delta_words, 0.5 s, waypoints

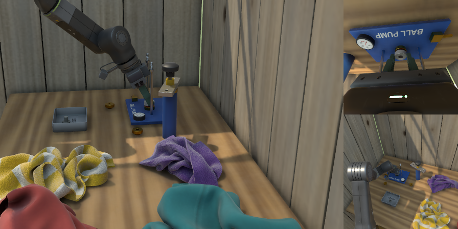R -64 528 1472, 46 88 8, -17 0 99, 33. Base. Camera 575, 1 37 93, 100 -2 0

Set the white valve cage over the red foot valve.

R down 5 tipaway 0 open 13 B500500500
